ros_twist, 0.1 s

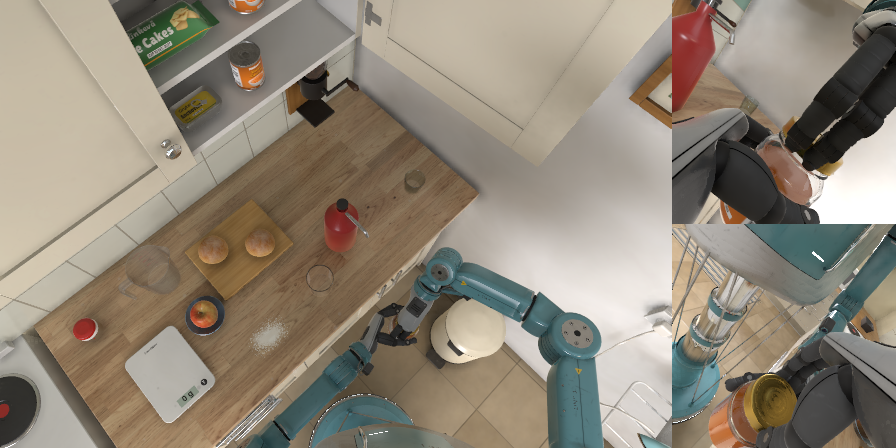R 383 -31 1121, 0 3 -100, -81 59 2, 53, tips 11 12 124, 22 81 126, 5 79 126. L 387 -45 1065, 13 -98 -17, -99 -13 0, 63, tips 15 -7 125, 21 -91 128, 4 -79 126. Camera 181 155 2279, 37 0 -93, 3 -100 1

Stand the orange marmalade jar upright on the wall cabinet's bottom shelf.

right_twist: {linear: {x: 0.000, y: 0.000, z: 0.000}, angular: {x: 0.00, y: 0.00, z: 0.00}}
right_gripper: {position: 0.055}
right_thumb: {thumb_x: 0.005, thumb_y: -0.010, thumb_z: 0.000}
right_index: {index_x: 0.000, index_y: 0.012, index_z: 0.000}
right_middle: {middle_x: 0.000, middle_y: 0.014, middle_z: 0.003}
left_twist: {linear: {x: 0.000, y: 0.000, z: 0.000}, angular: {x: 0.00, y: 0.00, z: 0.00}}
left_gripper: {position: 0.048}
left_thumb: {thumb_x: 0.000, thumb_y: 0.000, thumb_z: 0.000}
left_index: {index_x: 0.000, index_y: 0.000, index_z: 0.000}
left_middle: {middle_x: 0.000, middle_y: 0.000, middle_z: 0.000}
